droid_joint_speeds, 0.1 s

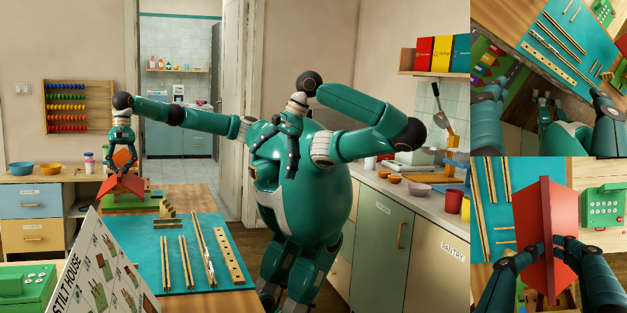R joints 111 49 -68 58 -80 91 -122, 641 -155 216, 12 20 -97, 92 -39 3, 8, tips 0 -13 145, 12 12 146, -12 12 146. L joints 130 113 -76 122 -58 89 -35, 366 318 316, 30 -23 -92, 16 -94 29, 126, tips 0 75 145, 12 -73 147, -12 -73 147. Torso joints 443. Base. Camera 1092 1226 578, -54 -81 -21, -84 55 3

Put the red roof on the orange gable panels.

[0.16, 0.38, 0.11, 0.09, 0.12, 0.32, -0.22, 1.00, 0.000, 0.000, 0.000, 0.000, 0.000, 0.000, 0.000, 0.000, 0.000, 0.00, 0.00, 0.00, 0.00, 0.00, 0.00, 0.00, 0.00, 0.000, 0.000, 0.000, 0.000, 0.000, 0.000, 0.000, 0.000, 0.000, 0.000, 0.000, 0.000, 0.00]
